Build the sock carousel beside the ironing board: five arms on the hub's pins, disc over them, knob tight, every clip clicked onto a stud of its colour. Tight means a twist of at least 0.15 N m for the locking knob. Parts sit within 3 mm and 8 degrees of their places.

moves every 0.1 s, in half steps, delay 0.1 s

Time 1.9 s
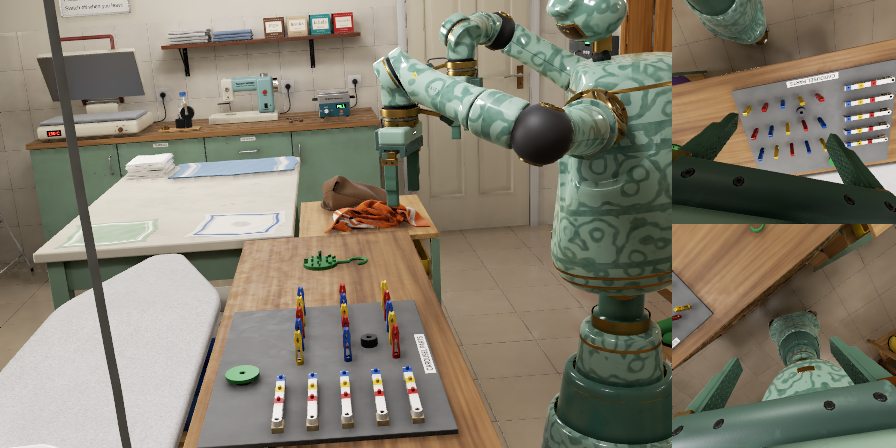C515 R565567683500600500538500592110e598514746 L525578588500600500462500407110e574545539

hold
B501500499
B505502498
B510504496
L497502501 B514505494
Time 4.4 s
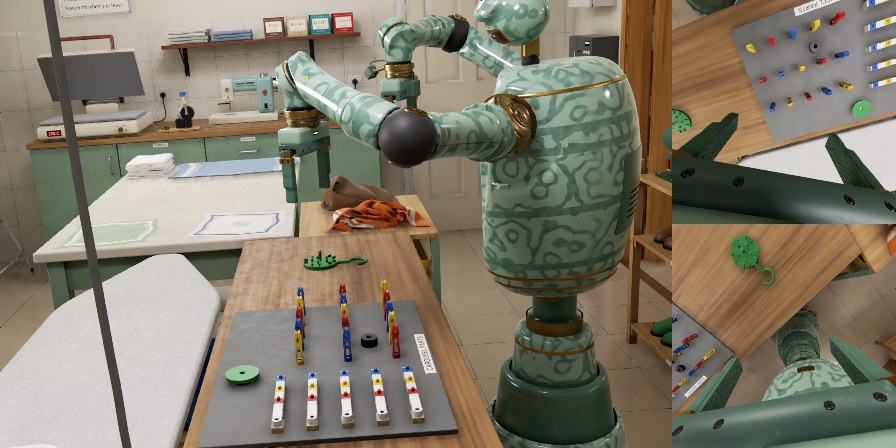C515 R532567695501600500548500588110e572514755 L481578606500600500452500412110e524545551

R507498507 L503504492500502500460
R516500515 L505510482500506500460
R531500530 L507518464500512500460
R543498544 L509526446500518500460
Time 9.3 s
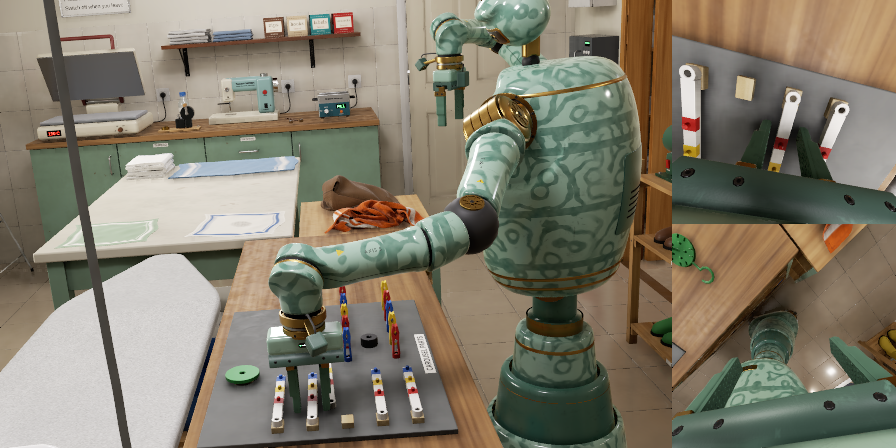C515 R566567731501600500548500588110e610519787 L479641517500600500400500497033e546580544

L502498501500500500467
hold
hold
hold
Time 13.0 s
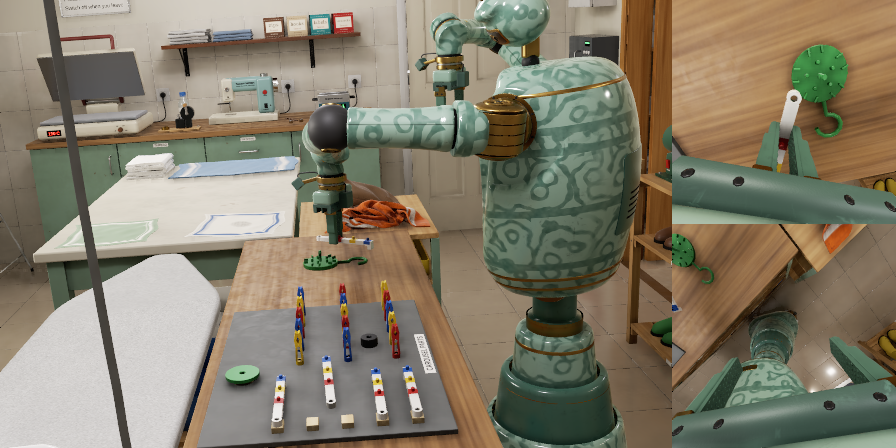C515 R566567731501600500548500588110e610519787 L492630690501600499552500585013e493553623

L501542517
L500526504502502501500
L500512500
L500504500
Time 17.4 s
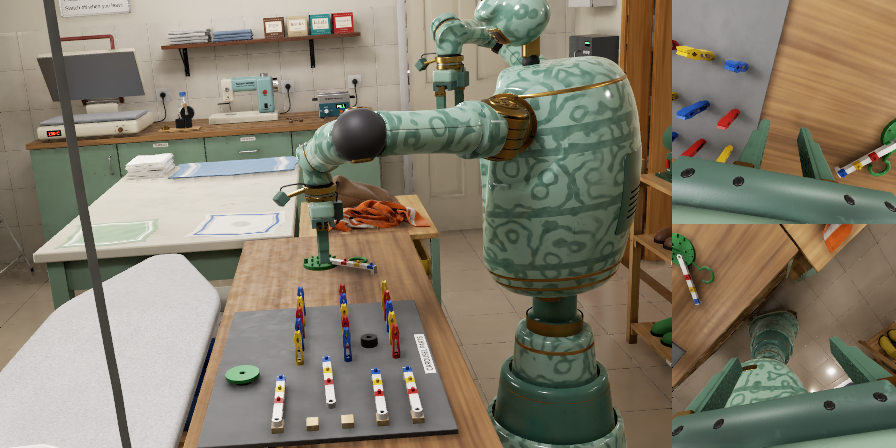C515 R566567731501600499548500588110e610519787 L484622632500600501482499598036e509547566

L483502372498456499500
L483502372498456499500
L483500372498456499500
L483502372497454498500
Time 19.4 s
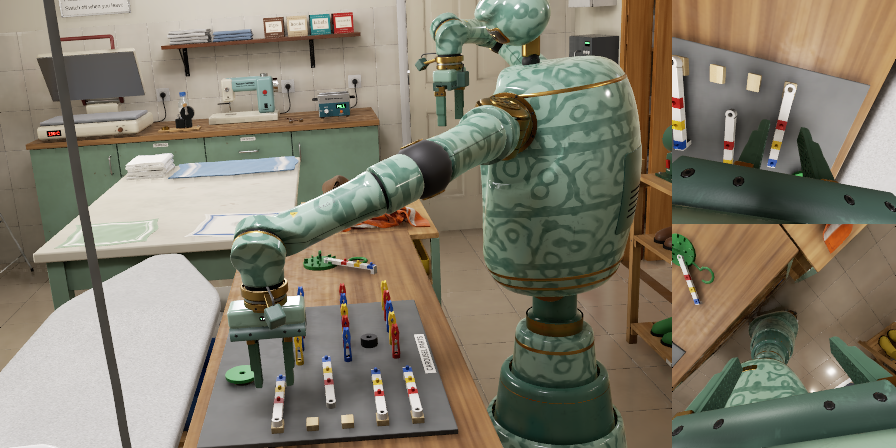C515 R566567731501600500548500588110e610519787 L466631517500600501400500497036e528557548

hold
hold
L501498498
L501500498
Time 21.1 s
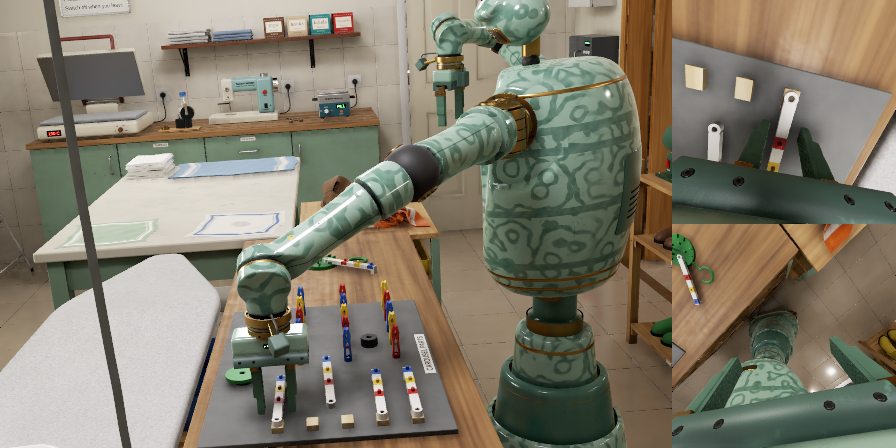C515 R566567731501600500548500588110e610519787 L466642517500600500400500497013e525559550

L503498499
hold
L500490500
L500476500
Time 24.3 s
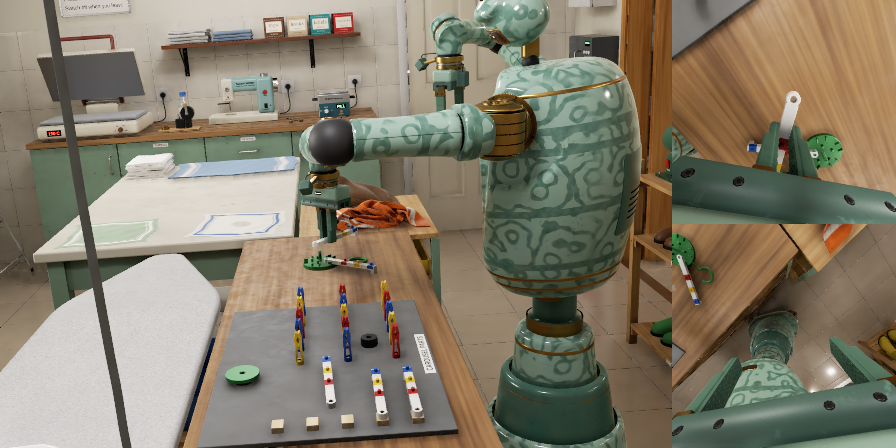C515 R566567731501600500548500588110e610519787 L488622678500600499426500567013e493553606

L516510622502518501500
L517518618500516500500
L514532607502514501500
L512546591502512501500
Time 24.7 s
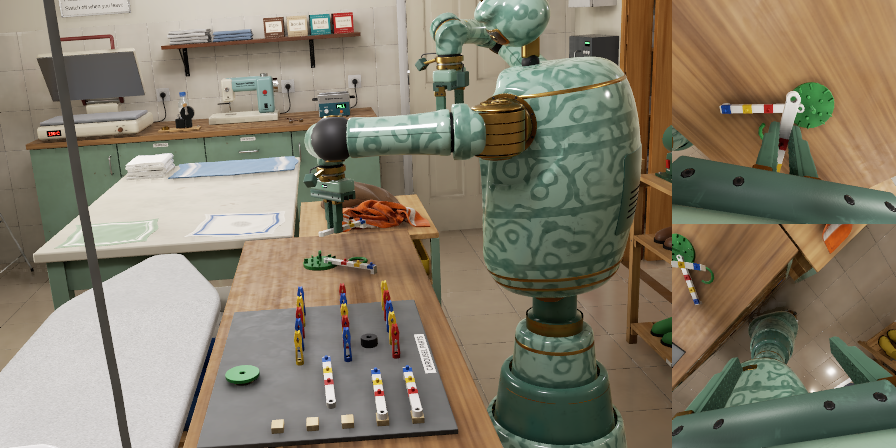C515 R566567731501600500548500588110e610519787 L492626703500600499435501576013e495558632

L508554562502508501500
L503554533502506501500
L500542512
L499528502
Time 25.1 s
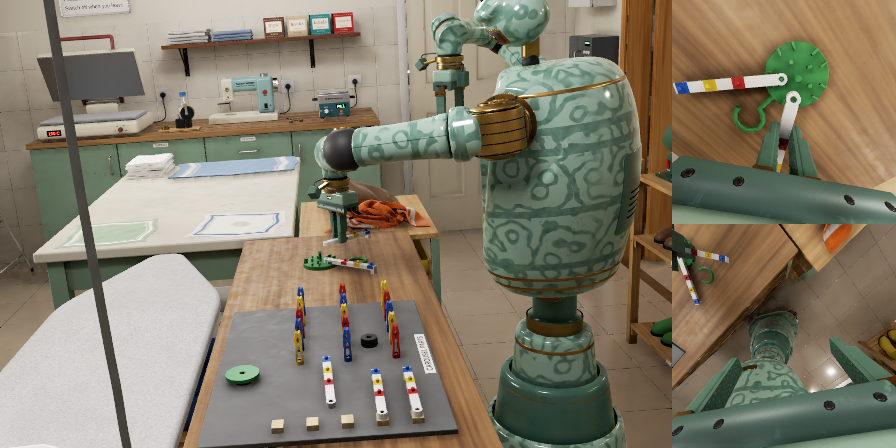C515 R566567731501600500548500588110e610519787 L493637713500600499439501579013e499566642

L498514499
hold
hold
hold
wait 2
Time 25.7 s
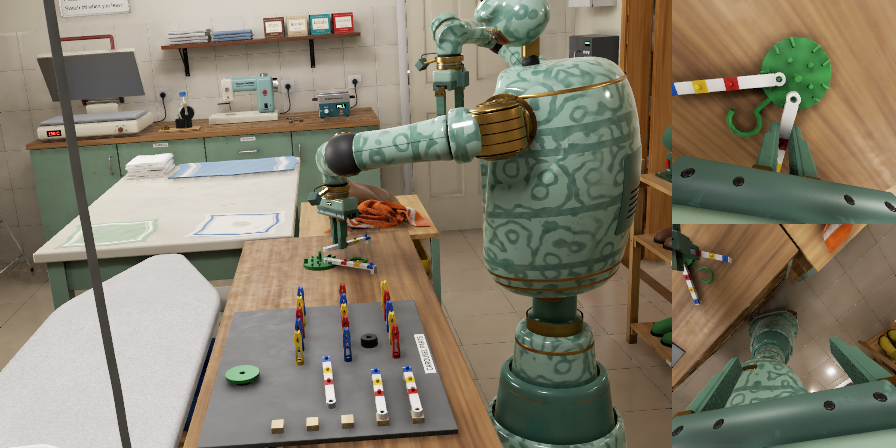C515 R566567731501600500548500588110e610519787 L493639713500600500439500579013e499567642

L499498497
hold
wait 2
L502506501
L502512501
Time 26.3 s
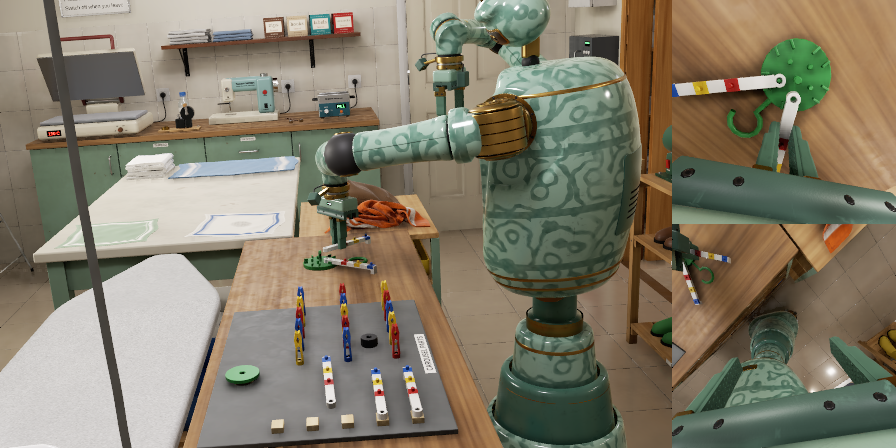C515 R566567731501600500548500588110e610519787 L493639712500600500439500579013e499567642

L502514501
L502514501
L503512499
L501510498
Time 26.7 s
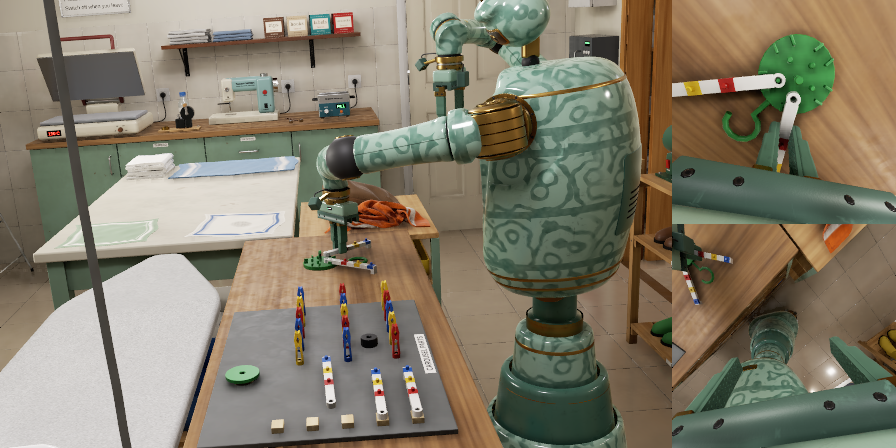C515 R566567731501600500548500588110e610519787 L493642713500600499439500579013e500569643

L500508500
L500508500
L500506500
L501504498
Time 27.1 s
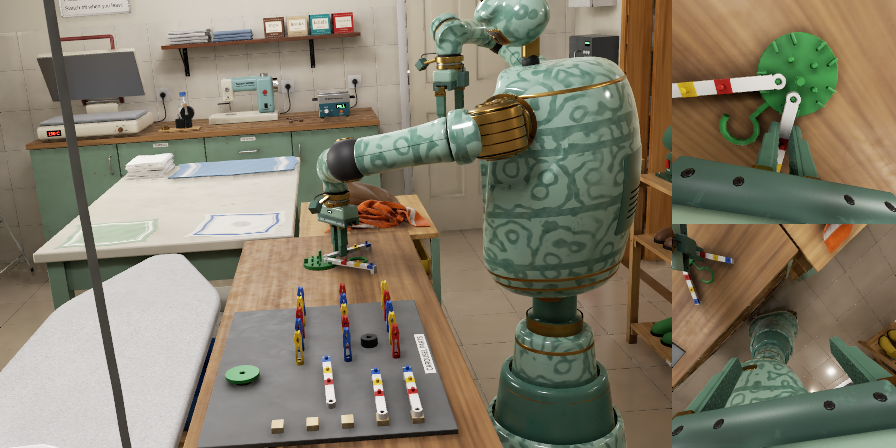C515 R566567731501600500548500588110e610519787 L493644713500600500439500579013e500570643

L501504498
hold
hold
L501504498499500502523
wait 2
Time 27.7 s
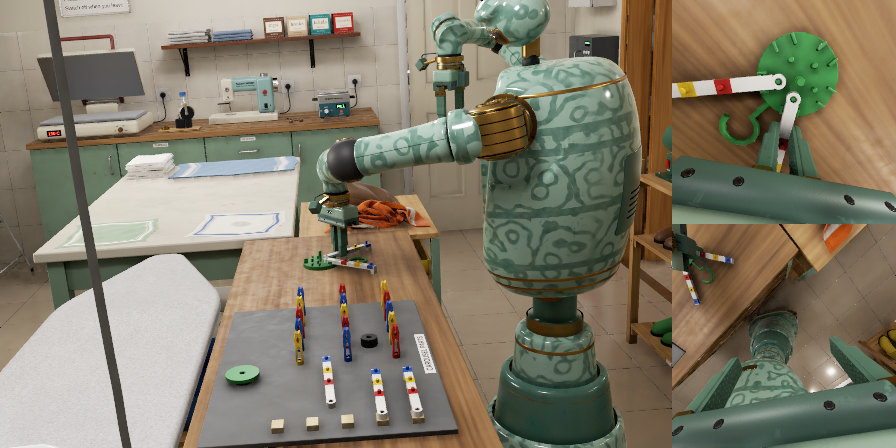C515 R566567731501600500548500588110e610519787 L493644713500600500439500579033e500570642

L500500500
L500492500e500488500
L501482498
L500464496
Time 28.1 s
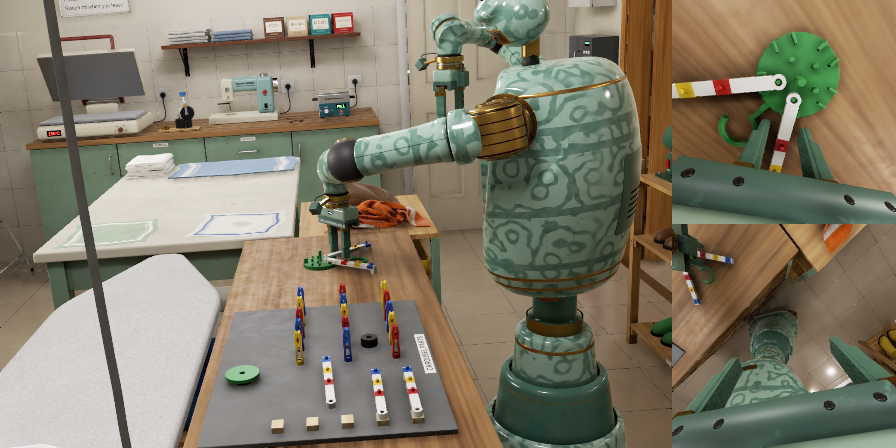C515 R566567731501600500548500588110e610519787 L493643713500600500439500579036e500568643

L501444491500498500500
L500430471501494498500
L497426438501490498500
L496436407500486500500
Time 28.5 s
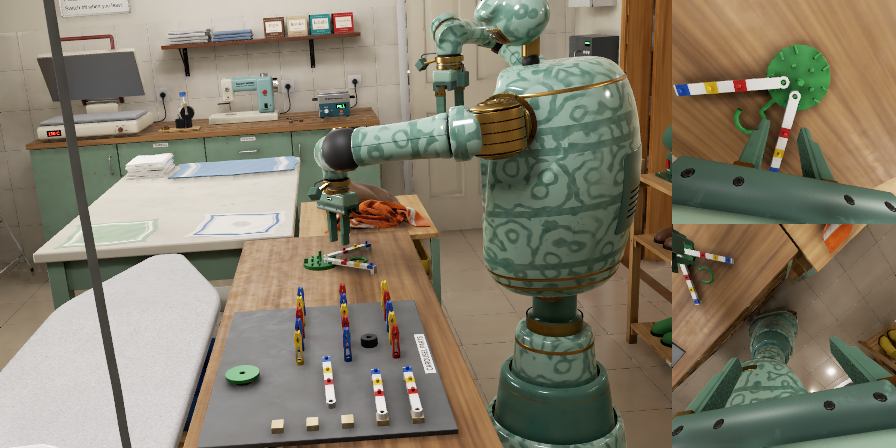C515 R566567731501600499548500588110e610519787 L493631708500600500436499577036e496560634

L496456388500482500500
L496476378498480499500
L497488372498480499500
L498496370498480499500
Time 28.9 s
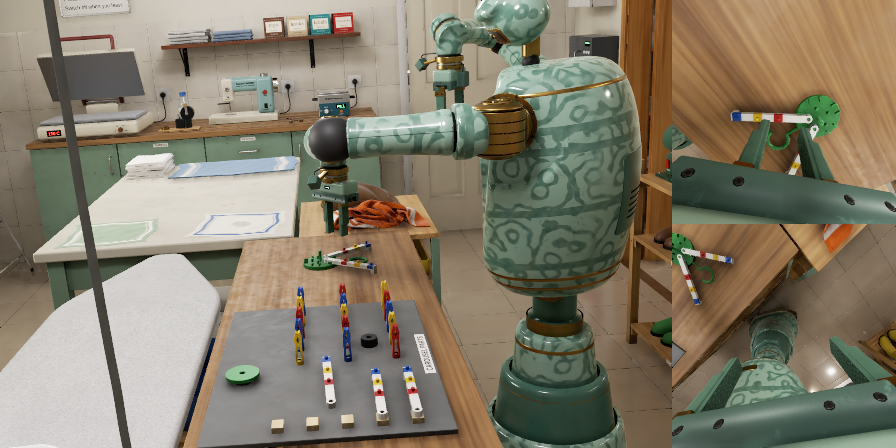C515 R566567731501600499548500588110e610519787 L492623683499600501427499568036e493554608

L497498369498480499500
L495500371498480496500
L497500369498480496500
L498500370498480499500
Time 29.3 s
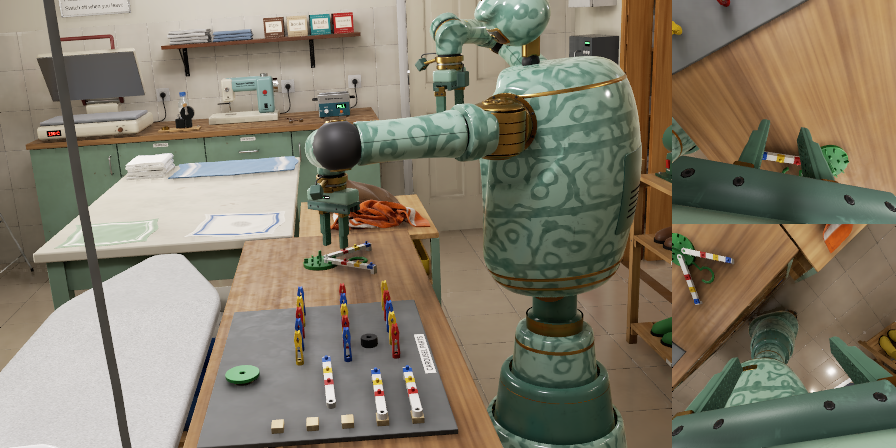C515 R566567731501600499548500588110e610519787 L491622656500600501417499556036e500554581

L498502370498480499500
L498502370498480499500
L497500369498480499500
L497500369498480499500
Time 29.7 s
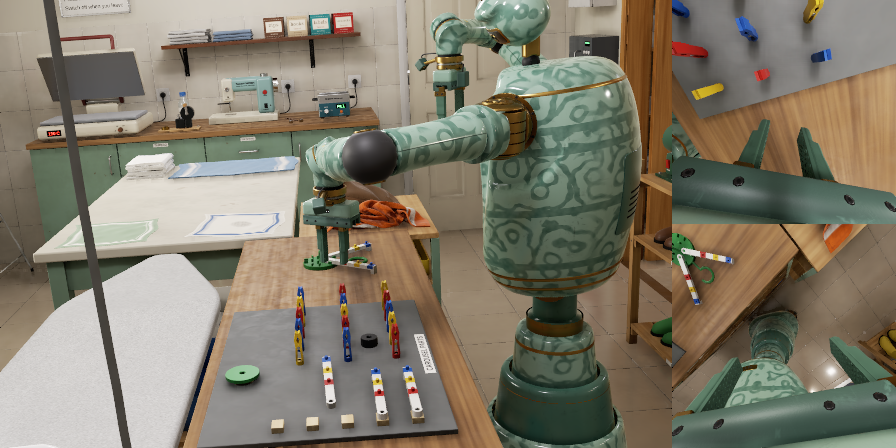C515 R566567731501600499548500588110e610519787 L490622628500600501410499543036e517555557

L497500372498480499500
L498500370498480499500
L499502369498480499500e595508445
Re500500500 L498500370498480499500e590514456
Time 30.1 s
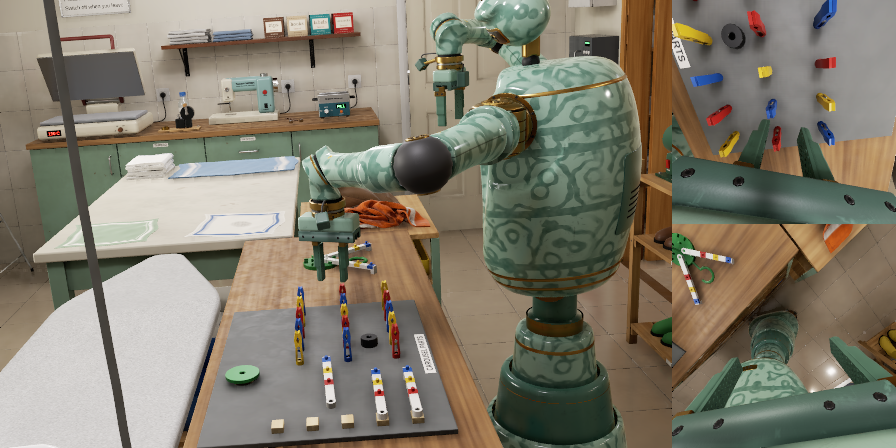C515 R566567731501600499548500588110e610519787 L490622600500600501404500529036e537556543

L498500370497480501500
L499500373498480499500
L498502370498480499500e562510481
L497502372500480500500e554514487
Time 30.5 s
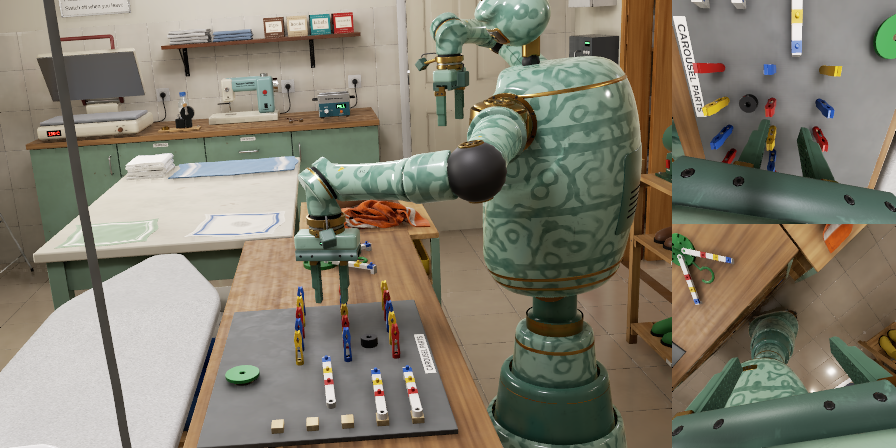C515 R566567731501600499548500588110e610519787 L489622572500600501401500514036e554559537

L497506372499480502500e541512491
L498514377497482501500e527508496
L499524387498482499500e514506497
L499534406498484499500e501508498
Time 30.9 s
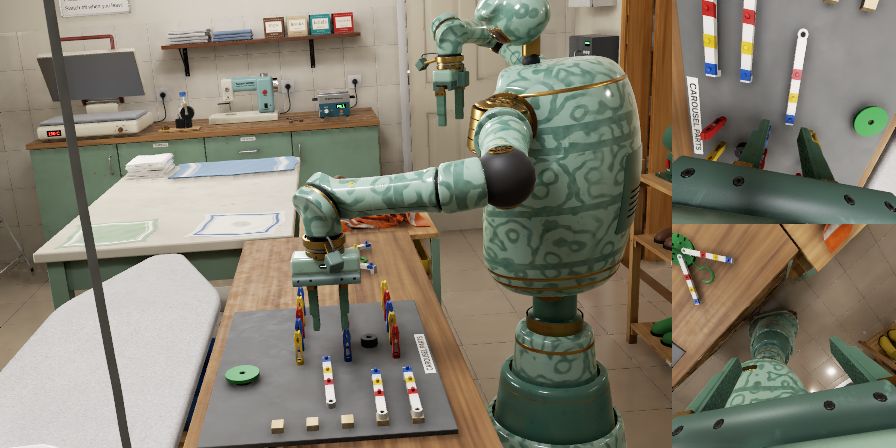C515 R566567731501600500548500588110e610519787 L488625545500600501400500500036e560561536

Re498500499 L499542432497490501500e496512502
L497540460497494501500
L498530482
L499520494
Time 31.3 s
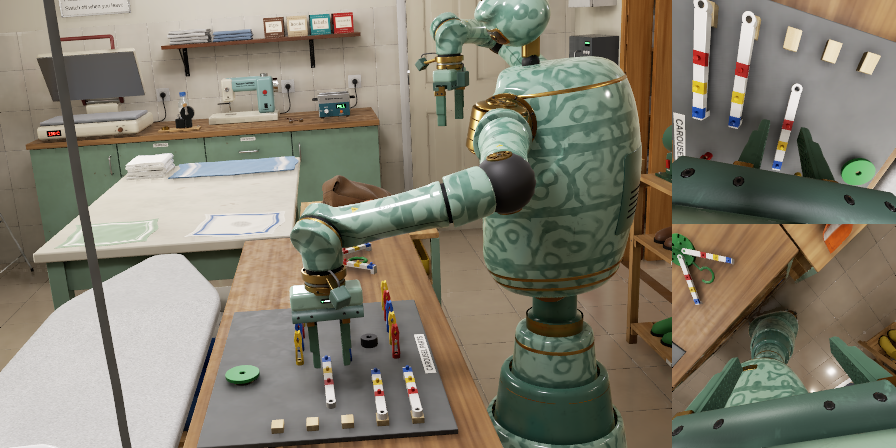C515 R566567731501600500548500588110e610519787 L488633533501600501400501493036e558563536

L500508500499500502500
hold
hold
hold
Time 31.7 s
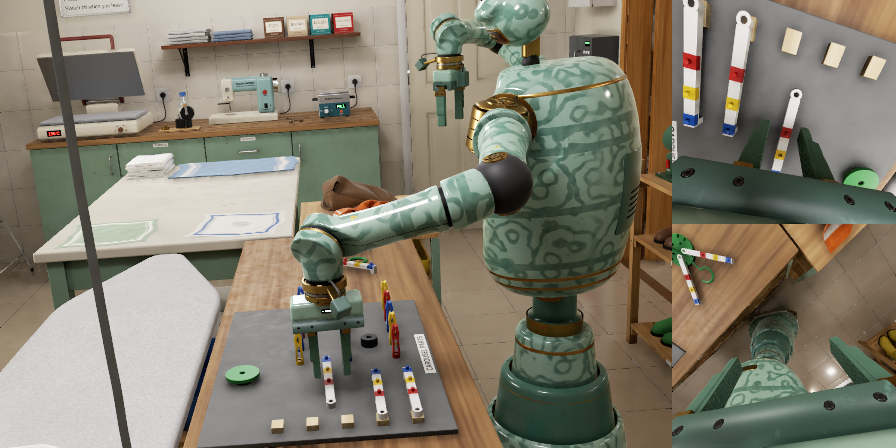C515 R566567731501600500548500588110e610519787 L488635532500600500400500493036e558563536

hold
hold
L501498503
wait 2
L500500500
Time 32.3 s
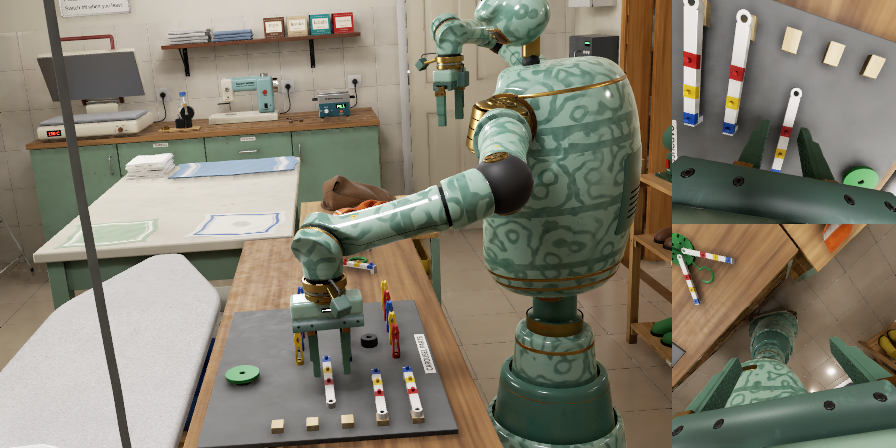C515 R566567731501600500548500588110e610519787 L488635533500600500400500493036e558563536

hold
L500500500
L497506501
L494514498
L492524497
L494532498
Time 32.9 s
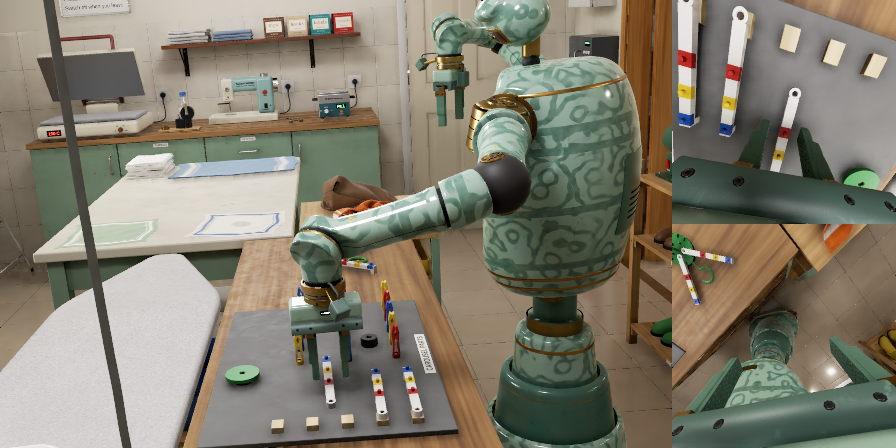C515 R566567731501600500548500588110e610519787 L487637532500600500400500493036e556563537

L497528501
L500518500
hold
hold
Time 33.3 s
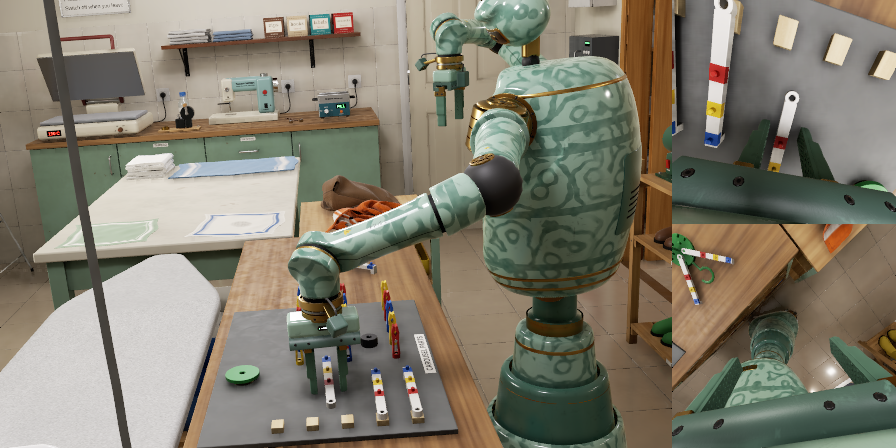C515 R566567731501600500548500588110e610519787 L486643532500600500400500493036e554563537

hold
L500500500500500500464
hold
hold
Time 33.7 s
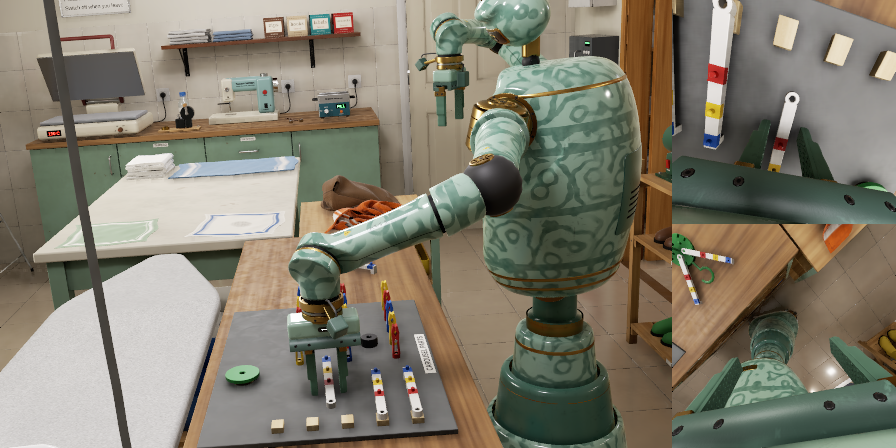C515 R566567731501600500548500588110e610519787 L486643532500600500400500493013e554563537

hold
L502494501
L502484501
L500466500e516502498
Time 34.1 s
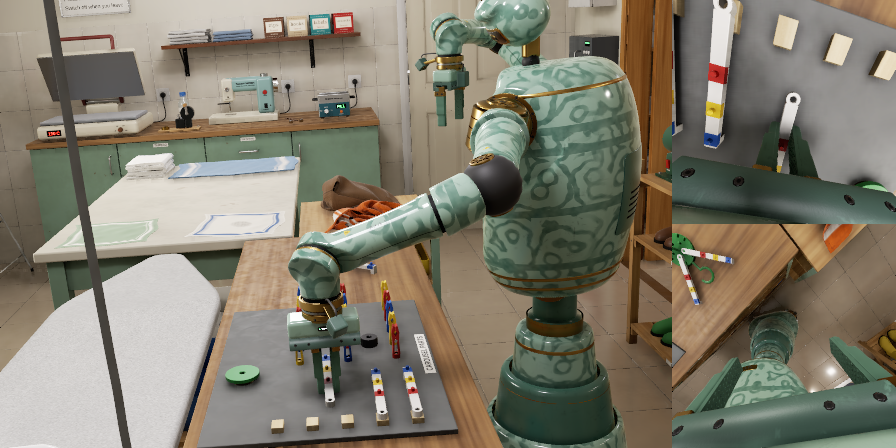C515 R566567731501600500548500588110e610519787 L486641532500600500400500493013e555563537

L500446500
L499436521500496500500
L495436556500486500500
L488448588498476499500
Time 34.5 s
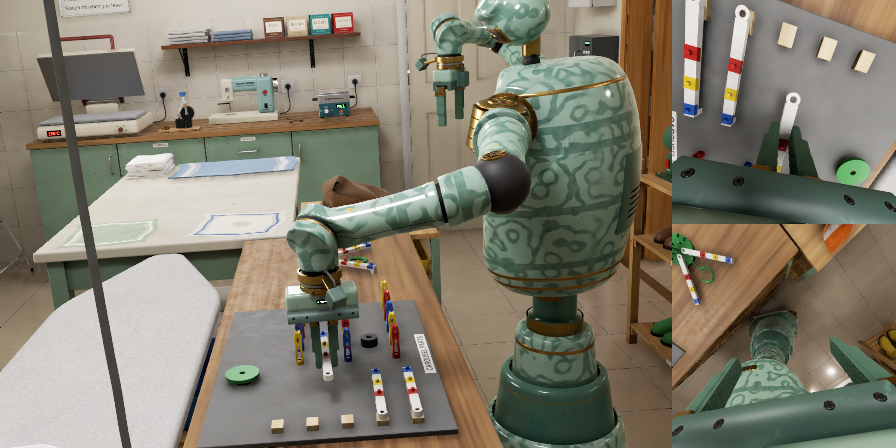C515 R566567731501600500548500588110e610519787 L485628538499600500401499488013e557561536

L484466609498472499500e470482507
L484482621498470499500e459490509
L484490623498468499500e450492515
L484494623500468500500
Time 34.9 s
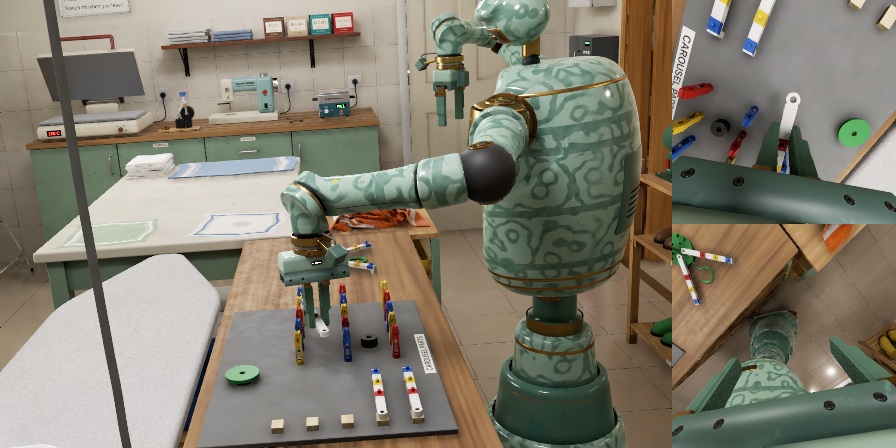C515 R566567731501600500548500588110e610519787 L482623563500600498406499466013e549558538

L483498625500468500500
L484500623500470500500
L484500623500470500500
L486498622500468500500
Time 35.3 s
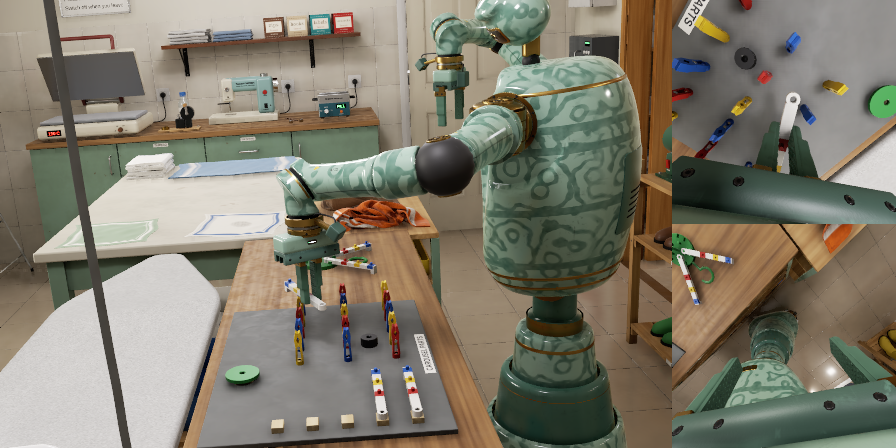C515 R566567731501600500548500588110e610519787 L479623590501600497417499445013e533555545

L487498623501468498500
L486498624500468500500
L486500622500468500500
L486500622500468500500e425494583
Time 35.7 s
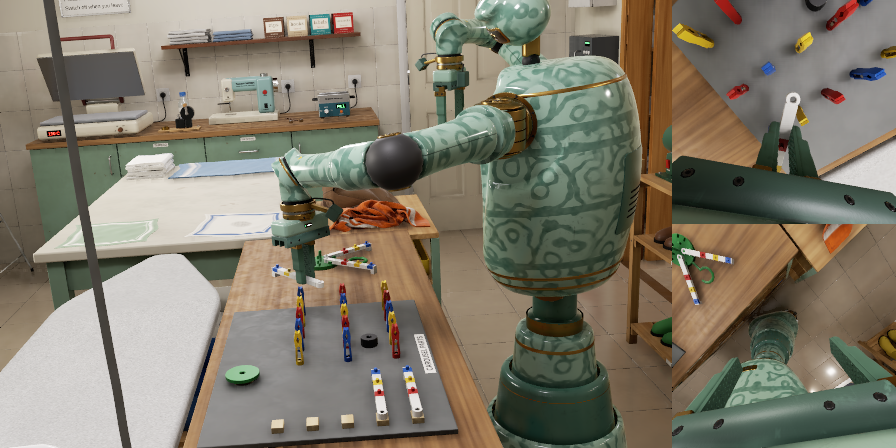C515 R566567731501600500548500588110e610519787 L476623617503600497433500426013e514555559

L486498622500468500500e432488587
L486496622500470500500e438488596
L486498622500468500500e445490603
L486498622502468501500
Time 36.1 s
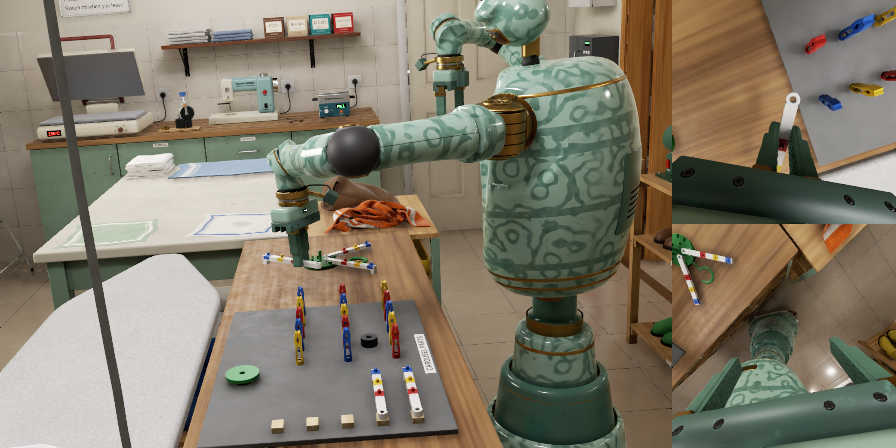C515 R566567731501600500548500588110e610519787 L472623643505600496452499412013e500553581

L486498622502468501500
L487498620503470499500
L486500622503470499500
L486504622500468500500
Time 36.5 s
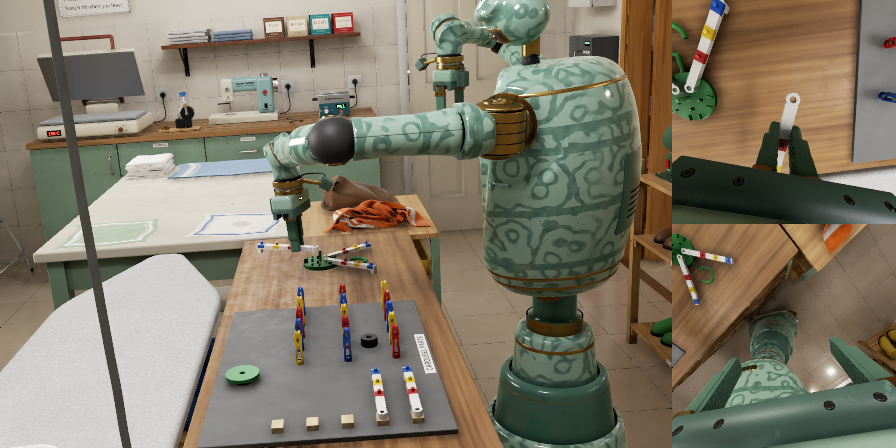C515 R566567731501600500548500588110e610519787 L469623670507600498474500403013e493553605

L486508622500468500500
L487518613502470501500
L487532601502474501500
L488544581502478501500
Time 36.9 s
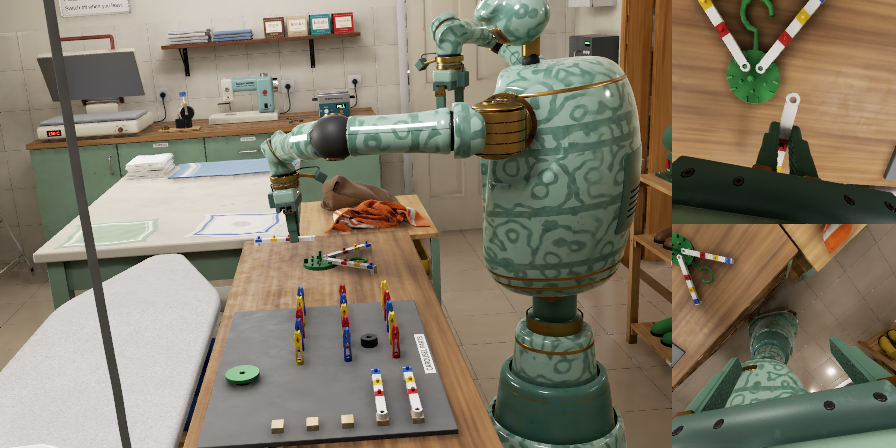C515 R566567731501600500548500588110e610519787 L466628695509600499496499400013e496557633

L492550552502486504500
L495546526502492504500
L496532507
L496518500
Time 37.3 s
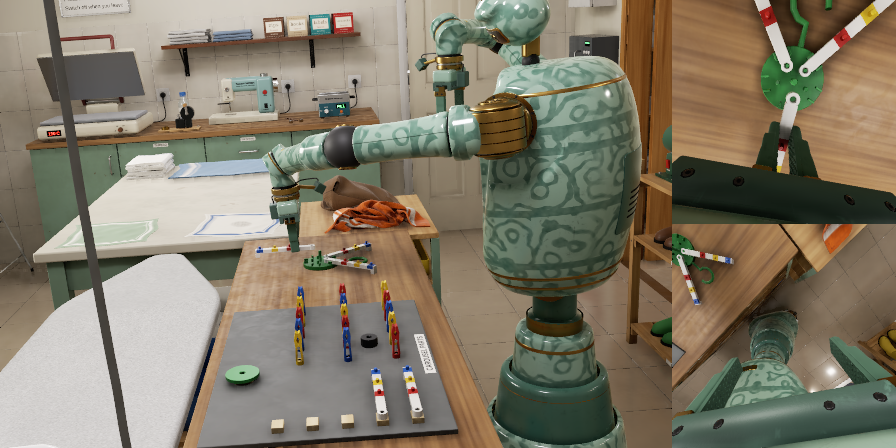C515 R566567731501600500548500588110e610519787 L465637703508600500504500400013e500564644

hold
hold
L501500498
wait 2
L500506500
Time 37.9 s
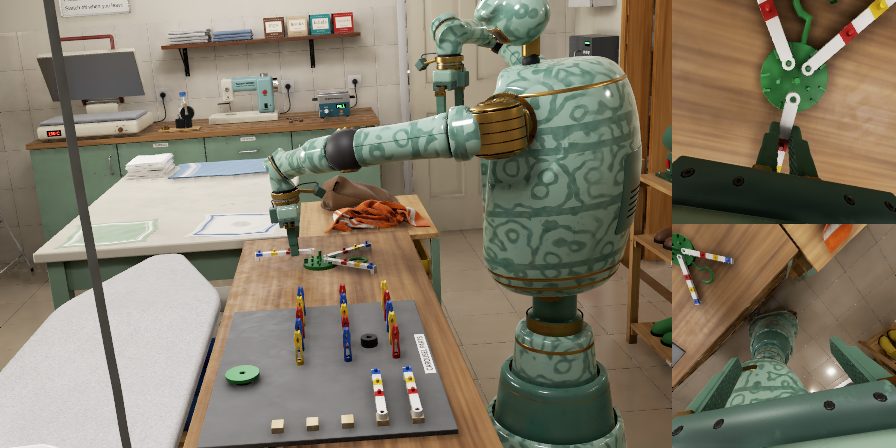C515 R566567731501600500548500588110e610519787 L465638703508600501504500400013e500565644

L500514500
L500516500
L500514500500500500500
L500510500
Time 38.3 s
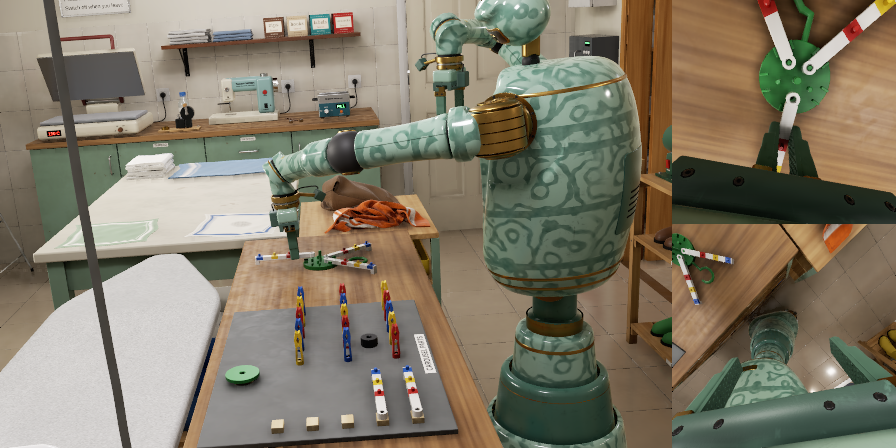C515 R566567731501600500548500588110e610519787 L465641703508600500504500400013e501567646

L501510498
L501510498
L501508498
L500504500
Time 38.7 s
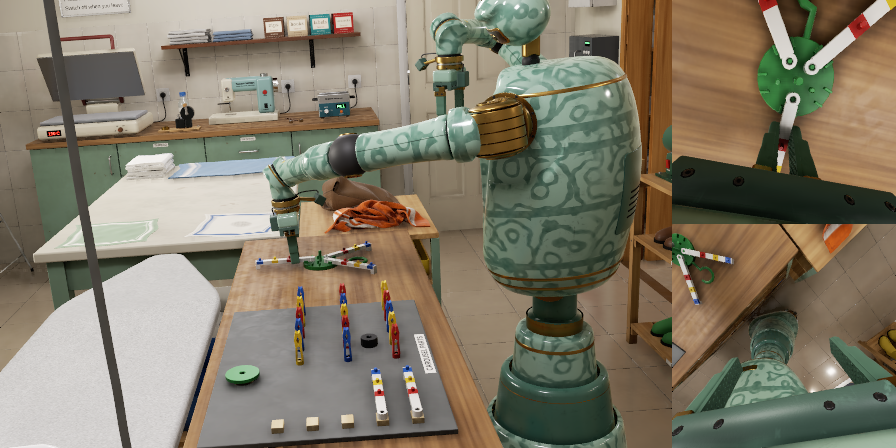C515 R566567731501600500548500588110e610519787 L465644703508600500504500400013e502569646

L500502500
hold
hold
L501502498500500500523
hold
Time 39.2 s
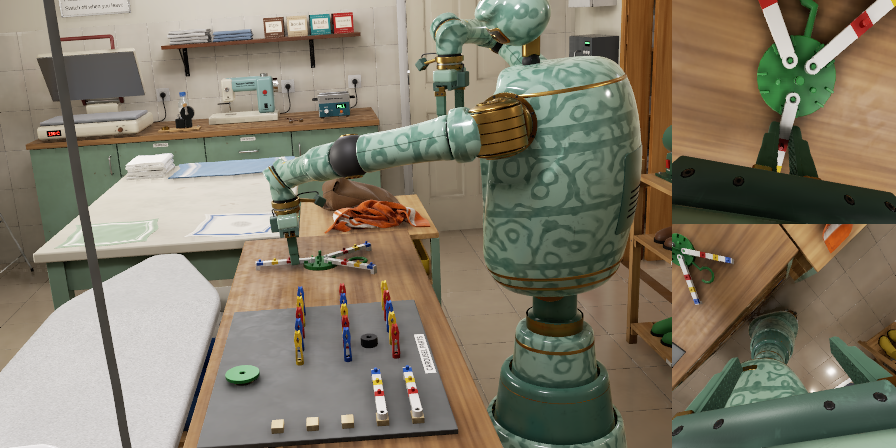C515 R566567731501600500548500588110e610519787 L465644703508600501504500400013e502569646

hold
hold
L500492500
L500484500
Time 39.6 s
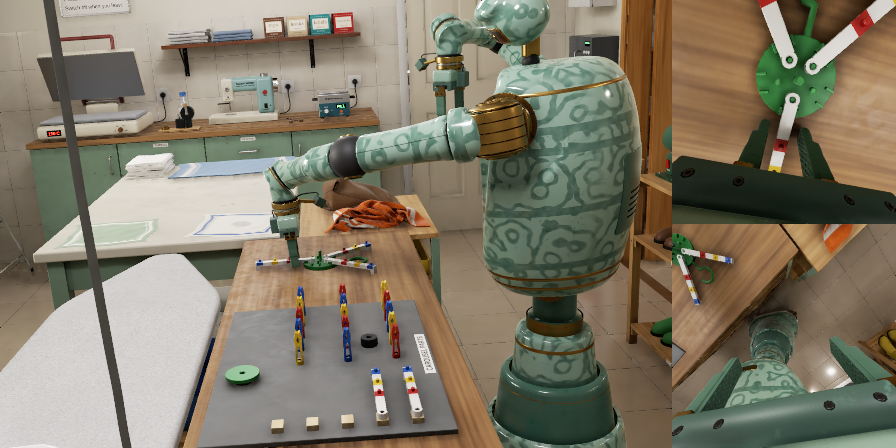C515 R566567731501600500548500588110e610519787 L465644703508600500504500400036e502569646

L502466497
L504444491500502500500
L508432472500506500500e472446448
L516430442500514500500
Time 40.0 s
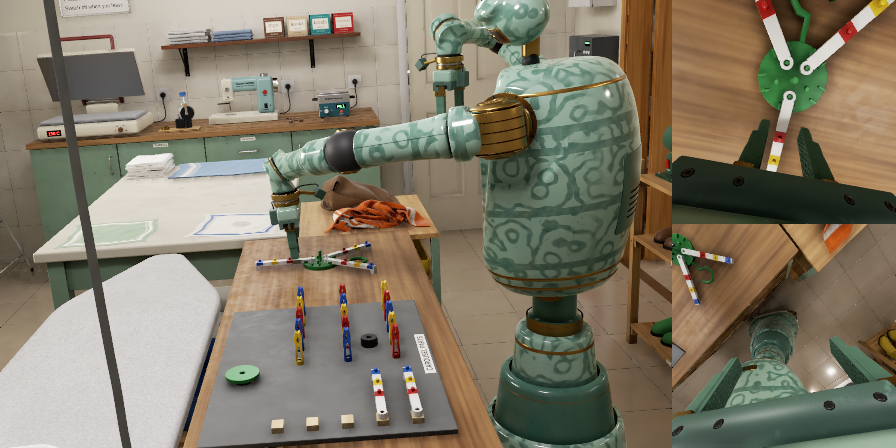C515 R566567731501600499548500588110e610519787 L465635701508600501503500400036e498561639

L524438411500522500500
L530454391498526499500
L533476383498528499500
L535488380498530499500
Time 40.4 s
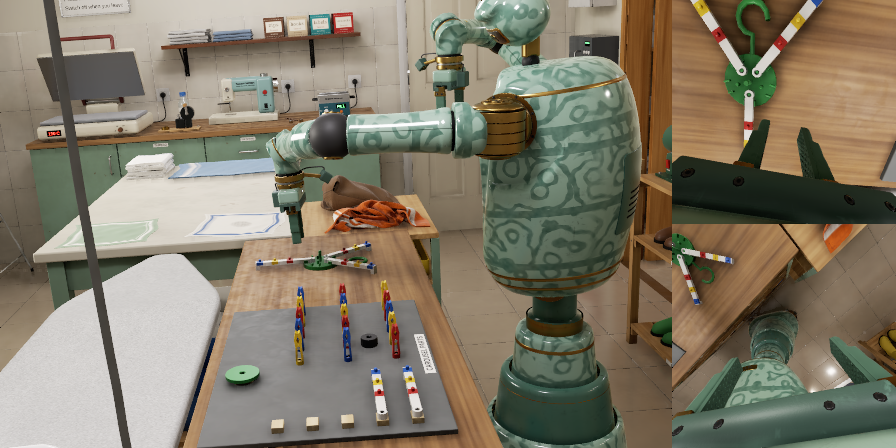C515 R566567731501600499548500588110e610519787 L471624681506600499486500401036e493552612

L536496378498530499500
L536500378498530499500
L535500375498530499500
L534500377498530499500
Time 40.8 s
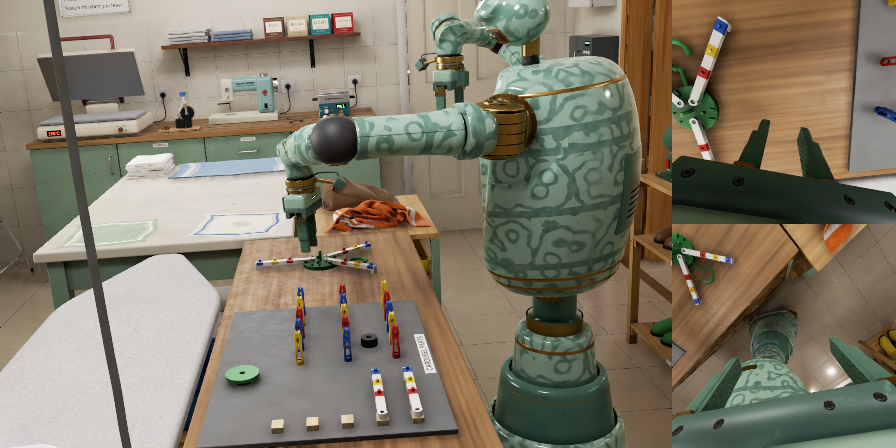C515 R566567731501600499548500588110e610519787 L479623655505600498464500407036e498552585

L536502378498530499500
L537502376498530499500
L535500375498530499500
L534500377500530500500
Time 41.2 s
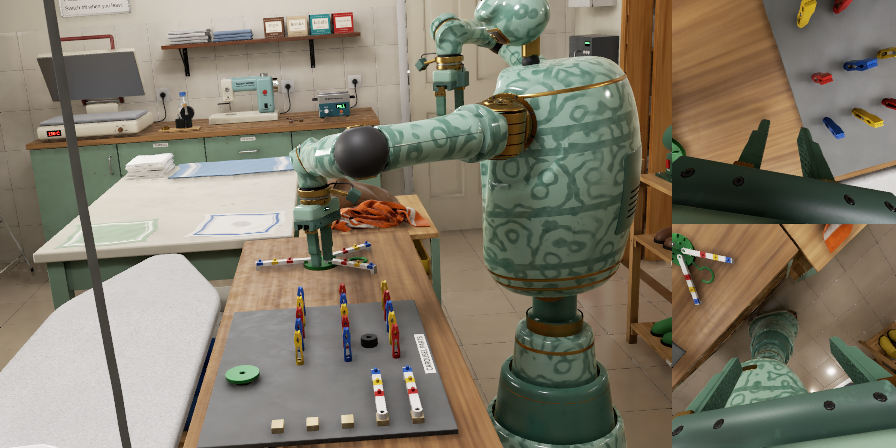C515 R566567731501600499548500588110e610519787 L486623629503600498444500417036e513554561

L536502378500530500500
L536502378498530499500
L537502376498530499500
L537500376498530499500e620516440
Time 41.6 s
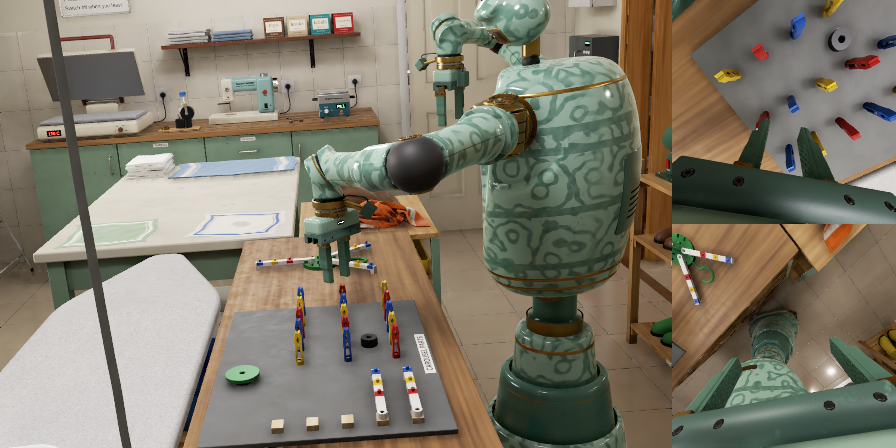C515 R566567731501600499548500588110e610519787 L494623603502600498427500432036e536556543

L537500376500530500500e621520452
L536502378501528498500e619520467
L537502376501528498500e617520478
L539502377498530499500e604524491
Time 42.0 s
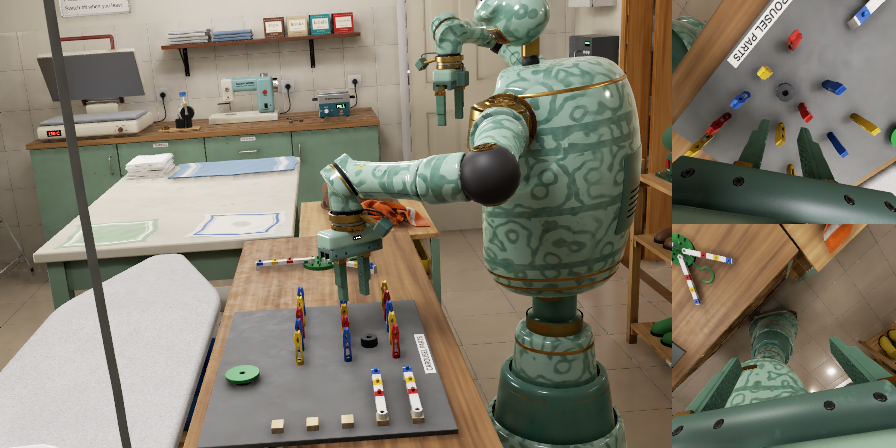C515 R566567731501600499548500588110e610519787 L501623577501600499414501449036e563561536

L538500379498530499500e597526498
L537502381500530500500e583524504
L536504378500530500500e570528510
L539506377500530500500e556532513
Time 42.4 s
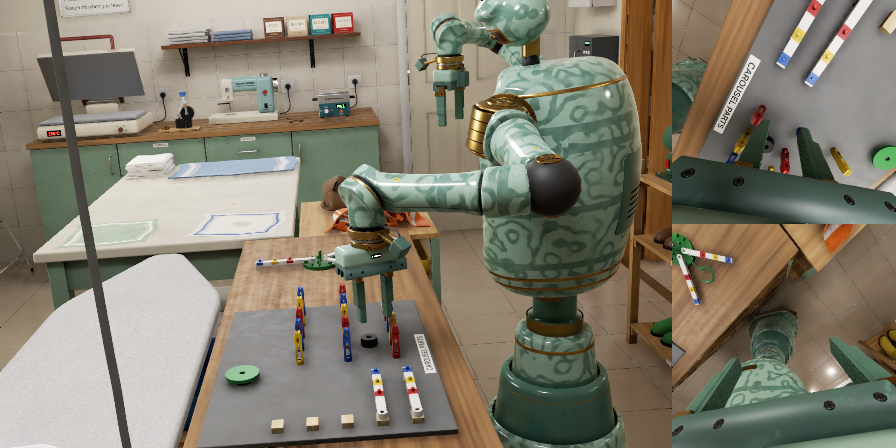C515 R566567731501600499548500588110e610519787 L509623551500600499405500470036e582567537

L538510382501528498500e542532513
L533518390501526498500
L528526409500522500500
L523534431500518500500
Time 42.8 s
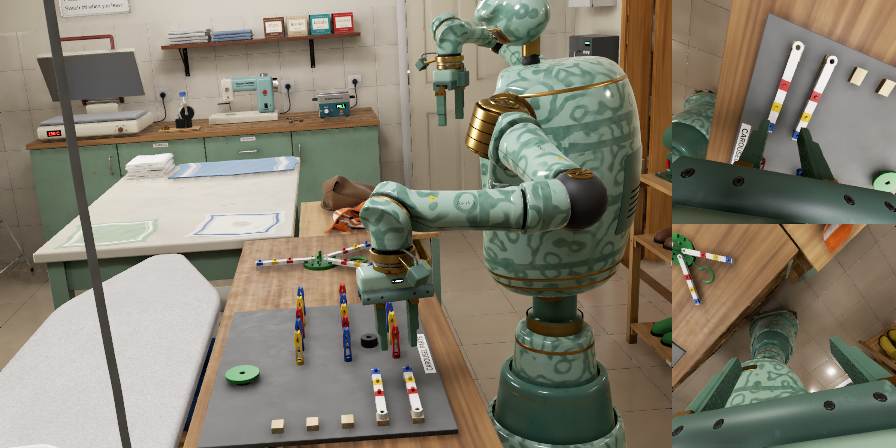C515 R566567731501600500548500588110e610519787 L516626527500600501401500490036e588574539

L514534457498510499500e499532509
L506528480497504501500
L503518492
hold
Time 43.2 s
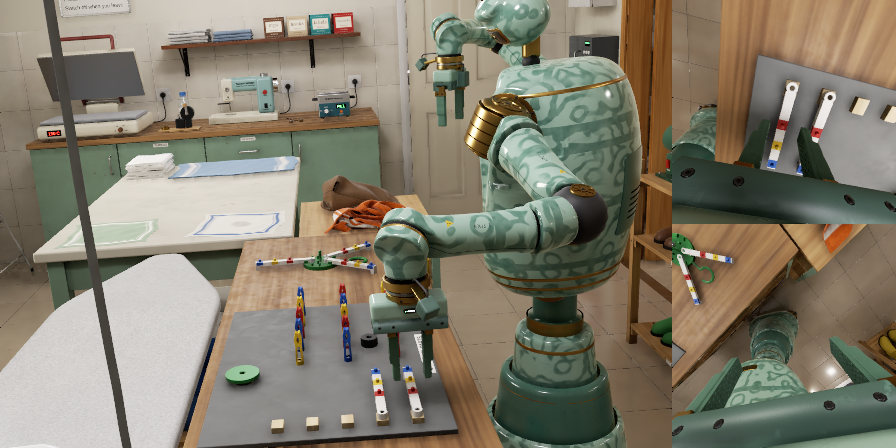C515 R566567731501600500548500588110e610519787 L518632519500600501400500497036e588579541

hold
L500500500
hold
L500504500
L500510500
